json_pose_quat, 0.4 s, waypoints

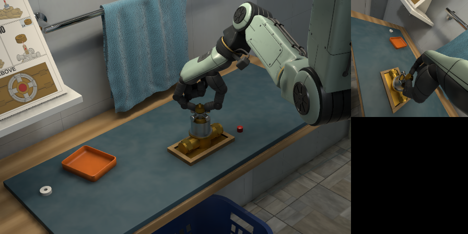R 448 -203 122, 0 -1 -100, 95 32 0, 9, tips 23 36 128, 24 74 130, 8 54 76, -13 51 67. Camera -98 792 814, 45 -72 -53, -87 -50 -6
{"arm": {"position": [0.448, -0.203, 0.122], "rotation": [0.002, 0.585, 0.811, -0.002], "gripper": 0.009, "thumb": [0.023, 0.036, 0.128], "index": [0.024, 0.074, 0.130], "middle": [0.008, 0.054, 0.076], "ring": [-0.013, 0.051, 0.067]}}

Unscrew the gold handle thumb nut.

{"arm": {"position": [0.450, -0.200, 0.122], "rotation": [0.001, 0.305, 0.952, -0.002], "gripper": 0.000, "thumb": [0.024, 0.046, 0.124], "index": [0.026, 0.063, 0.125]}}
